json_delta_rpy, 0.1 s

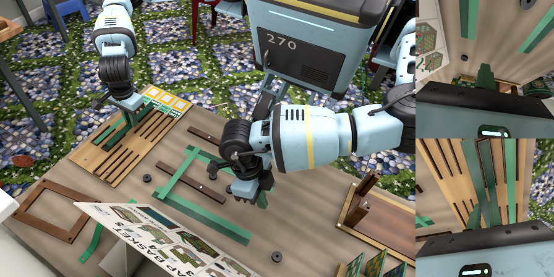R 471 -376 54, -1 0 -100, 1 -100 0, 18. L 531 115 103, -3 39 -92, -100 -8 0, 0. Base. Camera 881 183 758, -53 -34 -78, -54 84 0

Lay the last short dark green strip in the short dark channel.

{"right": {"position": {"x": 0.1, "y": -5.9, "z": -7.4}, "grip": 0.13}}
